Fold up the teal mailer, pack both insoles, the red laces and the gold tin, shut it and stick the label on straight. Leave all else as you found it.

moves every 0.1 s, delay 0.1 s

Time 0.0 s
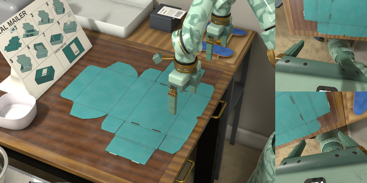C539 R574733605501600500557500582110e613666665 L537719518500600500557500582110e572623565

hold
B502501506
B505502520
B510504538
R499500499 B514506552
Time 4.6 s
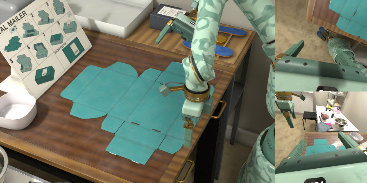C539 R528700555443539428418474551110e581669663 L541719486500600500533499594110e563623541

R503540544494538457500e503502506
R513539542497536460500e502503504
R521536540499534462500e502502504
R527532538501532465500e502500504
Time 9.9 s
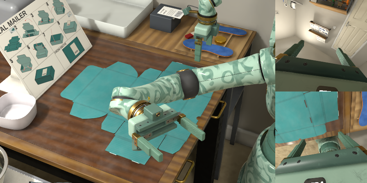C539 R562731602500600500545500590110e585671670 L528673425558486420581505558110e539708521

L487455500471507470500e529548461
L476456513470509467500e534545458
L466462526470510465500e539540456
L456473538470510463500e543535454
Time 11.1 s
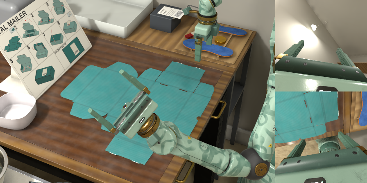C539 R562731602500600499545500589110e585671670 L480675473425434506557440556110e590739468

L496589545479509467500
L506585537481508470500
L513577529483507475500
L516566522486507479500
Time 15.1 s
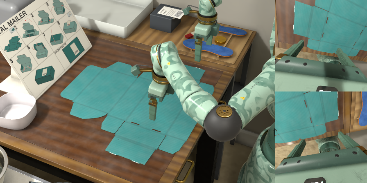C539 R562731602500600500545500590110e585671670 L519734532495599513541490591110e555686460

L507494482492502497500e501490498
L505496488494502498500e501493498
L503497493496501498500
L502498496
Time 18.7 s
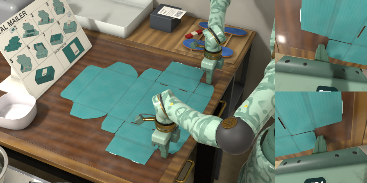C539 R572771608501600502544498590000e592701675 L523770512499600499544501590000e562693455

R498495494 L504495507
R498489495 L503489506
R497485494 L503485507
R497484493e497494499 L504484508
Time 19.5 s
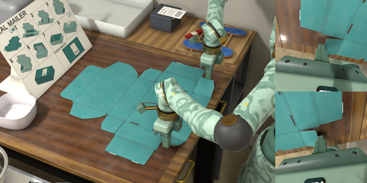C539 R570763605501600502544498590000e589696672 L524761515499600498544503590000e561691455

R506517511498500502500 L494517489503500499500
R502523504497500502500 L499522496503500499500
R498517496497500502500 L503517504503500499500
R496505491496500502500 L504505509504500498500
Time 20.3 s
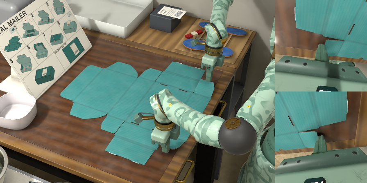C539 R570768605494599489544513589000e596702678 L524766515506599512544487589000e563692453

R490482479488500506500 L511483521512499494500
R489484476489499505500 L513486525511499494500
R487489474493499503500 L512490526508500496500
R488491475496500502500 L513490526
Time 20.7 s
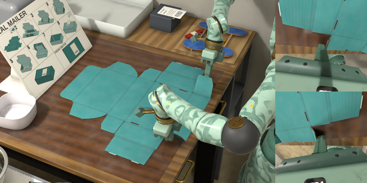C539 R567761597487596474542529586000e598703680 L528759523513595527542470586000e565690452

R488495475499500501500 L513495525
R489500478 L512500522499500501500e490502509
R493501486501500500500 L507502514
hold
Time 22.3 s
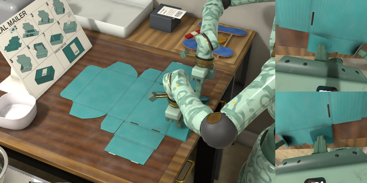C539 R557763579491598483543519588000e583704658 L537761541508598518543480588000e554696463

R483458521503500498500 L472459503496500502500
R475475534504500498500 L458474502496500501500
R470489542504500498500 L448488500497500501500
R468496545504500498500 L444496499496500502500
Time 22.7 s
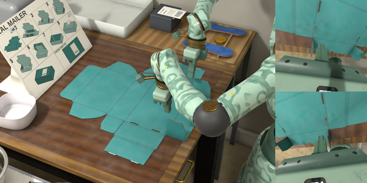C539 R549749590493599488544514589000e581691661 L524747542506599513544486589000e549690467

R468497546503500498500 L443498499496500503500
R470501547504500498500 L444501498496500503500
R472506548504500498500 L445506495496500503500
R475514546504500499500 L447515493496500503500
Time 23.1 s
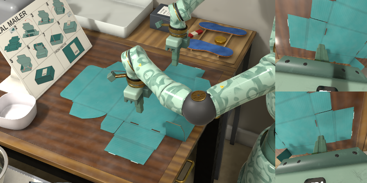C539 R535749609497600493544508590000e584690667 L500747541504600507544492589000e543690477

R478522546504500499500 L450522490496500503500
R481528545505500499500 L452527489496500504500
R484531542505500499500 L455530488496500504500
R488535531503500499500 L467535491497501503500
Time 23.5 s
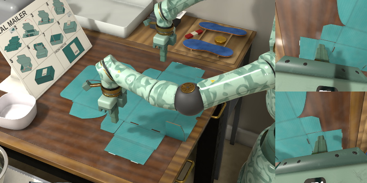C539 R526758628499600499544502590000e586694669 L479756537502600502544497590000e538694491

R492537519502500499500 L479537494498501503500
R496528508 L490528497
R499516502 L497516498499500502500
R500506499 L500506499
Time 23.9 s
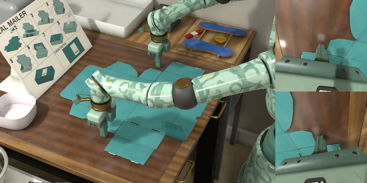C539 R523771635501600501544499590000e586701666 L472769535500600500545500589000e536700505

hold
hold
R498501494500501500500 L501501506
R495500489 L503500511
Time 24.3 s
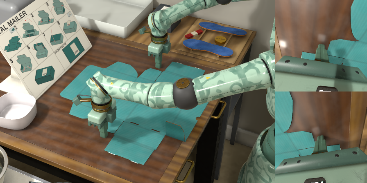C539 R522772635501600501544499590000e586702665 L472770536499600499545501589000e537701506

R493500488 L504500514
R495499490 L504499510
R497495494 L503495506
R498489494500500501500 L503489505
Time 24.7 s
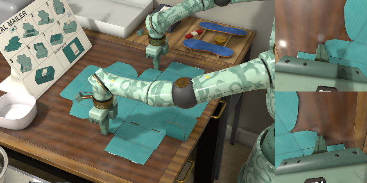C539 R521772632501600502545498590000e584702661 L473770539499600498545502590000e536701507

R498484493 L503485506e498490496
R498483492 L504484508
R497484491 L504485509
R497487491 L504488508
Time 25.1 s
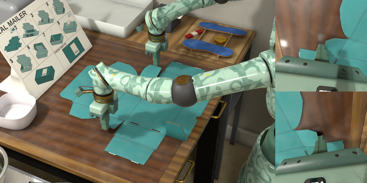C539 R520766631501600503545497589000e583699661 L473764540499600498544503590000e536698505

R502495500498500501500 L499495499502501499500
R507505510 L494505490503501499500
R506517511498500501500 L494517489503500499500
R502522504497500502500 L498522496503500499500
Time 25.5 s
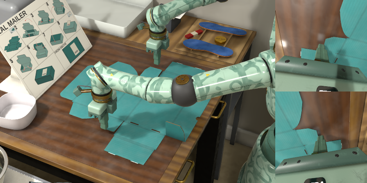C539 R521766633500600501545499589000e584698664 L472764538500600500545500589000e536697504

R498517495496500502500 L503517504503500499500
R496505491496500503500 L505505508504500498500
R496493491494500504500 L505493509507500497500
R497486492490500505500 L505486509510500495500
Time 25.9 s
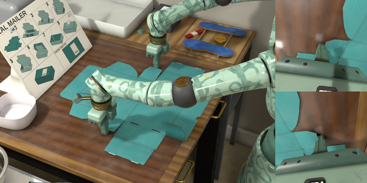C539 R520771631497600496545505589000e586702664 L473769539502600505545495589000e536700507

R495482488488500506500 L506483513512500494500
R493481484487500507500 L508483517513500494500
R491482478488500507500 L511483522512500494500
R489485474489500505500 L513486526510500494500
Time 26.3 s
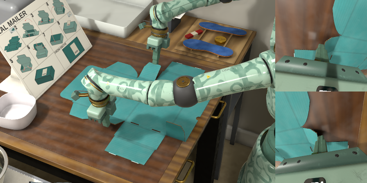C539 R518762627488597478543525587000e589702669 L475760544511597522544475586000e536698504

R487490473493500503500 L513491527507500496500
R487490475496500502500 L513490525504500498500
R488494475499500501500 L514494524
R490499477501500500500 L512500522500500501500
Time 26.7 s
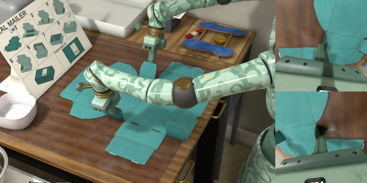C539 R513759617486595472542531585000e586702665 L480757553514595528543468585000e536698504

R493501486 L507502514
L503501506500500500500
R500499500
L501499500
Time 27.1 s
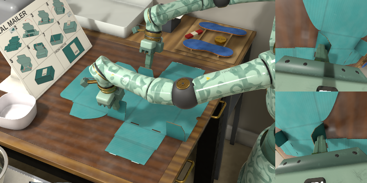C539 R511760612486595473542530585000e583702659 L482758558514595528543469585000e536699504

hold
hold
hold
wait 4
R496506491502500499500 L505505508497500501500
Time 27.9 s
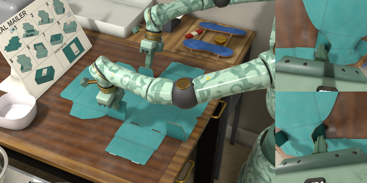C539 R511760612486595473542530585000e583702659 L482758558514595528543469585000e536699504

R492513483505500497500 L510513516494500503500
R491520480507500497500 L511520518493500503500
R493522484506500497500 L508522515494500503500e501505512
R496517490504500498500 L505516510e501503509
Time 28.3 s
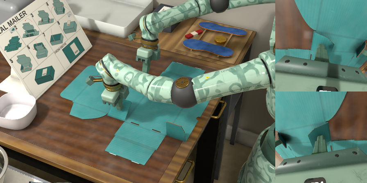C539 R508766606489597480543523587000e579702649 L485764564511597521544477587000e537701507

R498505495 L503504505499500501500
R500480497502500500500 L503480502499500501500
R503459497502500499500 L504458499498500501500
R513452502503500499500 L506451489497500502500
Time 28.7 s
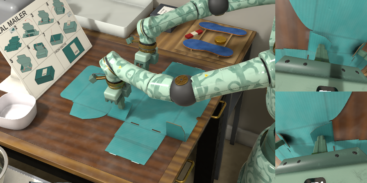C539 R507763604491598483544519588000e577701643 L487761566508598518544480588000e536701509

R525459508504500498500 L508459476496500502500
R537475517504500498500 L508475461496500501500
R545490522504500497500e517491546 L508490451496500501500
R549499525504500497500 L509498445496500501500
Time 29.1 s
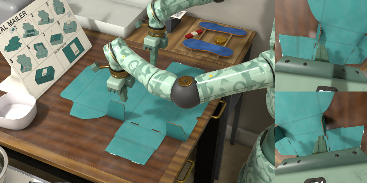C539 R518749609492599488544514589000e579694655 L490747555505599512544487589000e536692497

R550501526504500496500 L509500444496500501500
R549503528504500496500 L507503444496500501500
R547507529504500497500 L503507445496500502500
R542515532504500497500 L498513448496500502500
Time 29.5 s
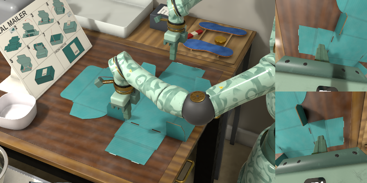C539 R538750620496600494545507589000e589692673 L493748532502600507545493589000e542691479

R537521536504500497500 L493519451496501501500
R532526538504500497500 L488525453496500501500
R528529537503500497500 L486528457496500501500
R520533528502500498500 L490532468497500502500
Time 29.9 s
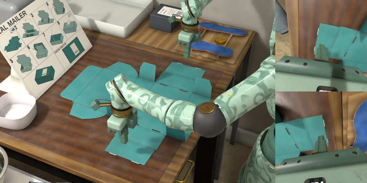C539 R552759635498600499545501589000e601694686 L489757512501600502545498589000e548693470

R513535517502500498500 L494534480
R506527507 L497527491499500501500
R502515502 L499516497
R501506501 L501506500
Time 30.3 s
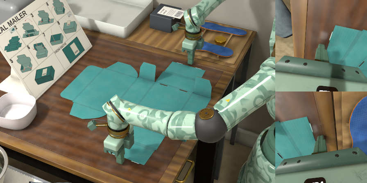C539 R556772641501600501544499590000e607701689 L487770504500600499545501589000e549699470

hold
hold
R500502495 L504500504
R498501490 L507500507
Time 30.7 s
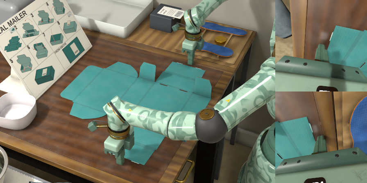C539 R556772641500600501545499590000e607701689 L487770504499600499545501589000e549699470

R497500486 L508499510
R496499488 L506499508
R497495492 L503494505
R497489495 L502488505e499492499
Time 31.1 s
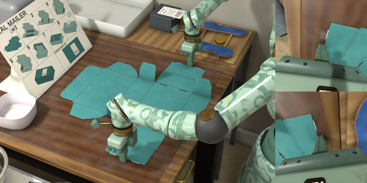C539 R556771637501600502544497590000e605701687 L489770507499600498545502589000e550699470

R498484494 L503484508
R497482492 L504483509
R496482490 L505483511
R495481488 L505483513
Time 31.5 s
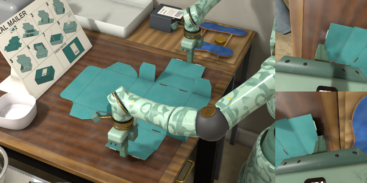C539 R555766636501600503545497589000e603698687 L490763508499600497545503589000e550696469

R493482485 L507485515
R494486486 L506487514
R499491497498499502500 L501492504503500499500
R506496509 L495497492
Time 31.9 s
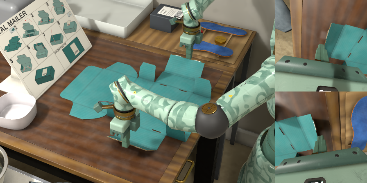C539 R553759633501600502544498590000e600693686 L491757511499600498545502589000e549693468

R507500513 L493500487502500499500
R505502509499500501540 L496502491501500500540
R499503497499500500540 L502504503501500500540
R493504486499500500540 L507504514500500500540
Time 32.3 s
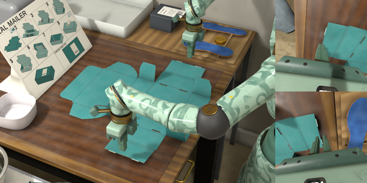C539 R555759637500600501544499590027e604694689 L489757507500600500545500590012e550693468

R489509478500500500540 L511509522500500500540
R489515477500500500538e483514481 L512515523500500500540
R492522483 L510522516500500500523
R495525490 L506525509
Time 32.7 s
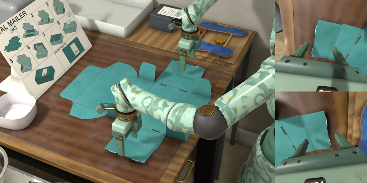C539 R551764628500600500544499590090e598697683 L493762516500600500545500590090e549695470

R497517492 L505517507
R496505491 L505505509
R496492492 L504492509
R497485494 L504485507
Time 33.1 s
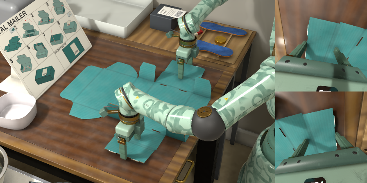C539 R549770625500600501544499590091e596702678 L495768519500600499544501590092e548698472

R496480490 L505481510
R495480487 L507481513
R493483484 L508484516
R492489483 L509489518
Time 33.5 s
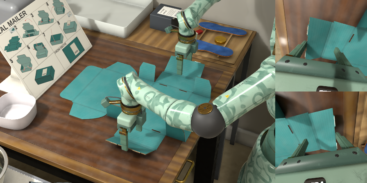C539 R548762622501600502544498590092e593697677 L496760522499600498544502590092e548695471

R493495483 L508496517
R494500485498500501474 L507502514503501498474
R497501494 L503502505
R501500501498500501470 L500500498501500499464
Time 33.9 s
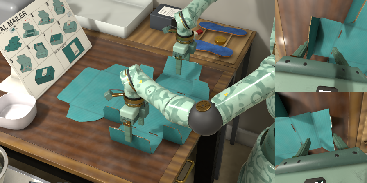C539 R545760617501600502544498590068e589695673 L499758527499600499545501589068e547695473

R504499505 L498500494
R504500506 L497500494501500500500
hold
hold
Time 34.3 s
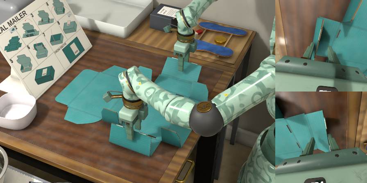C539 R547760619500600501544499590044e591696675 L498758525499600500545501590044e547695472

L501500500
R501500500500500500460 L501500500500500500460
R501500500500500500460 L501500500500500500460
R500500500500500500460 L501500500500500500460
R500500499500500500484
